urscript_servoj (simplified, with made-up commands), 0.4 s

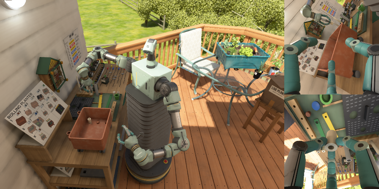R joints 111 73 -115 115 -123 114 -91, 368 -426 1082, -15 -10 -98, 7 -99 9, 22, tips 0 -19 146, 16 9 146, -17 9 146. L joints 17 44 -21 97 -72 92 130, 390 154 1076, -12 -99 0, -86 10 -50, 67, tips 0 42 146, 36 -21 147, -36 -21 146. Torso joints 489. Base. Camera 779 832 1999, -50 -61 -61, -78 62 1
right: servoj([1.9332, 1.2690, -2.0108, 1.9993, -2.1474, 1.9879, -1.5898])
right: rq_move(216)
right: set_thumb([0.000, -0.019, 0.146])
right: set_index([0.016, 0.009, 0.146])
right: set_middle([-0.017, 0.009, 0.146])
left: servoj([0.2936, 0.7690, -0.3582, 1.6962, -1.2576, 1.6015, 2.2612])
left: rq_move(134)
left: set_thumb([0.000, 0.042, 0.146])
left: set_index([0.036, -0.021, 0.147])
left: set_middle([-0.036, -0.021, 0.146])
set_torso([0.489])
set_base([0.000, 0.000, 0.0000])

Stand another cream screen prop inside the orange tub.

right: servoj([1.8711, 1.0561, -1.8401, 2.0927, -2.0131, 2.0184, -1.1289])
right: rq_move(242)
right: set_thumb([0.000, -0.010, 0.143])
right: set_index([0.005, 0.003, 0.140])
right: set_middle([-0.006, 0.003, 0.141])
left: servoj([0.2932, 0.7694, -0.3577, 1.6972, -1.2575, 1.6009, 2.2618])
set_base([0.000, 0.000, 0.0003])
